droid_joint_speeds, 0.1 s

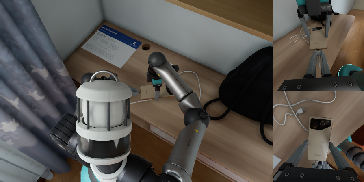R joints 77 -1 -73 72 -107 102 121, 424 86 88, -2 -1 -100, -79 -62 2, 74. L joints 0 16 23 131 68 -97 142, 364 164 93, 50 -65 -57, -79 -61 1, 10. Torso joints 186. Camera -70 -190 1073, 39 31 -87, 55 -84 -5

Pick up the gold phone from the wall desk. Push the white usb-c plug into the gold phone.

[0.00, 0.00, 0.00, 0.00, 0.00, 0.00, 0.00, 0.20, 0.01, -0.03, -0.08, 0.02, -0.07, 0.02, 0.03, 1.00, 0.000]
